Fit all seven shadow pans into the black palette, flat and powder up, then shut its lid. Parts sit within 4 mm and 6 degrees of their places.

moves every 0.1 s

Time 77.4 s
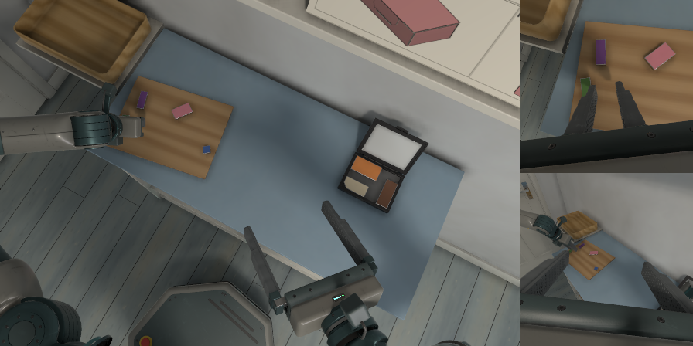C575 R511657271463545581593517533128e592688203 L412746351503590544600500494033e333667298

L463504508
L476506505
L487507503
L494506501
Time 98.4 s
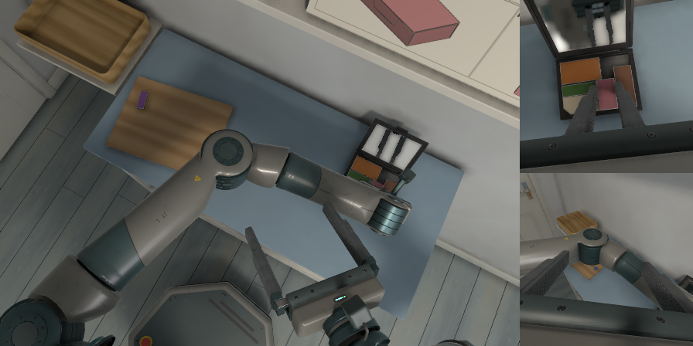C575 R512657271463545581593517533128e592688204 L578752306521589541589500454031e482681303

L499500499499500500514
L499499500499500500507
hold
hold
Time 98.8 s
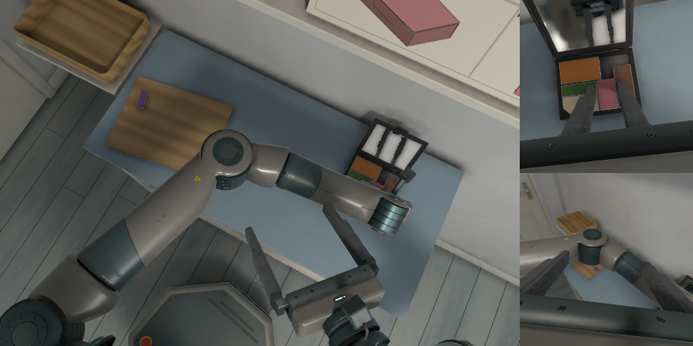C575 R512657271463545581593517533128e592688204 L578752306521589540589500454038e482682303

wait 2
L498496500
L498493500501500500495
L497488500
L494485500
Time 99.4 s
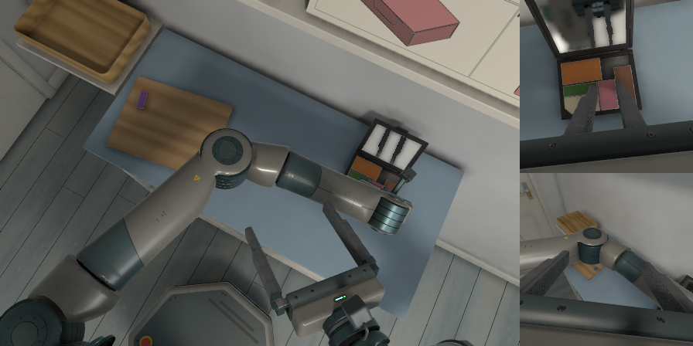C575 R512657271463545581593517533128e592688204 L578751306521589540589500454033e482681303

L482484503500498500500
L468486507500495500500
L453489512499492500500
L443492515499490500500
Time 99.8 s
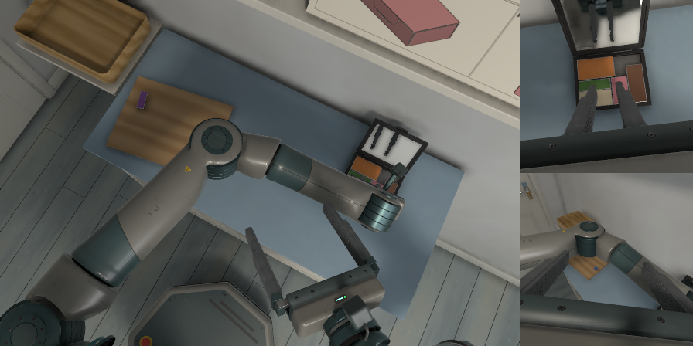C575 R512657271463544581593517533128e592688204 L569746308520589541591500457033e476678309

L437495516499489500500
L434497516500489501500
L433498516500488501500
L434498516500488501500
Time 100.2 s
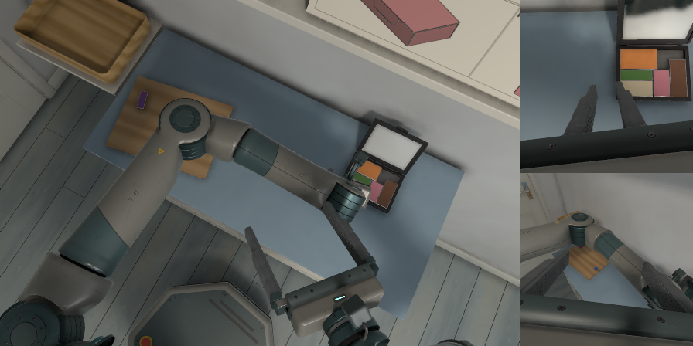C575 R511657271463544581593517533128e592688204 L548745314515589543595499469033e461678319

L434498517499488501500e454499521
L434499517499488501500e453499519
L433499516499488501500e452499517
L433499516500488501500e451499515
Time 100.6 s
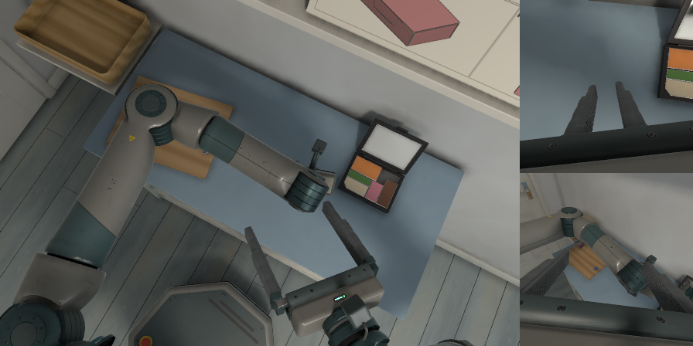C575 R511657271463545581593517533128e592688204 L526745320509589544598499482033e444678326

L433499515500488501500
L434500516500488501500
L434500516499488501500
L434500515499488501500
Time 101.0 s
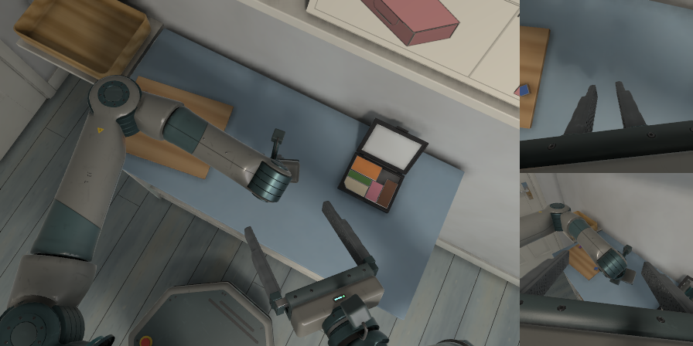C575 R511657271463545581593517533128e592688204 L504745325503589545600499496033e426678330

L434500515500488501500
L435501515500488501500e444498502
L435501515500489501500e444497499
L436501515500489501500e442496497
